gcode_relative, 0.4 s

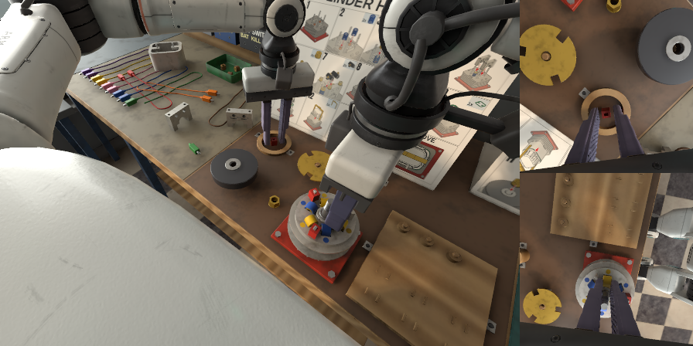R 337 62 944, 0 0 -100, -100 1 0, 13. L 484 280 872, 0 0 -100, -75 66 0, 24. Base. Camera 130 47 1252, 50 39 -77, 61 -79 0

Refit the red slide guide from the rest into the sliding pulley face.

T1 G91 G1 X0.0 Y0.0 Z0.0 A0.0 B0.0 C0.0 S23.1
T2 G91 G1 X0.0 Y0.0 Z0.0 A0.0 B0.0 C0.0 S9.5
